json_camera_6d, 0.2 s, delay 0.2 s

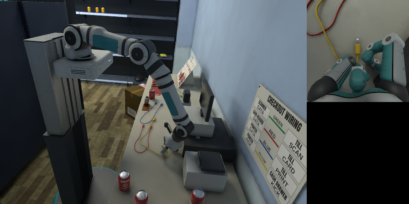R 79 272 1083, -29 59 76, 85 52 -7, 42, tips 0 30 97, 25 -8 108, 17 23 141, 17 -23 62, -27 -9 142. Base. Camera 760, 5 -88 -46
{"arm": {"position": [0.079, 0.272, 1.083], "rotation": [0.431, -0.624, 0.651, 0.854, 0.516, -0.071], "gripper": 0.042, "thumb": [0.000, 0.030, 0.097], "index": [0.025, -0.008, 0.108], "middle": [0.017, 0.023, 0.141], "ring": [0.017, -0.023, 0.062], "little": [-0.027, -0.009, 0.142]}, "base": [0.000, 0.000, 0.000]}

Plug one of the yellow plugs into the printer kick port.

{"arm": {"position": [0.078, 0.288, 1.094], "rotation": [0.430, -0.630, 0.647, 0.856, 0.512, -0.070], "gripper": 0.029, "thumb": [0.000, 0.032, 0.090], "index": [0.025, -0.009, 0.109], "middle": [0.004, 0.005, 0.131], "ring": [0.017, -0.023, 0.078], "little": [-0.004, -0.001, 0.129]}, "base": [0.000, 0.000, 0.000]}
